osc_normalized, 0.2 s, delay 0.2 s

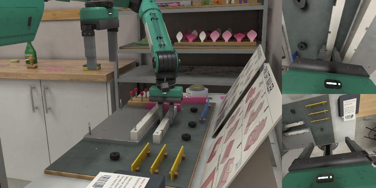R 485 -124 1124, 0 0 -100, 0 -100 0, 110. L 550 227 856, 0 0 -100, -100 -3 0, 22. Base. Camera 800 -799 1231, -31 92 -25, 95 31 -4

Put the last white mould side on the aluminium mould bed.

[0.002, 0.000, -0.001, 0.000, 0.000, 0.000, -1.00, -0.002, 0.002, 0.038, 0.000, 0.000, 0.000, 1.00, 0.000, 0.000, 0.000]
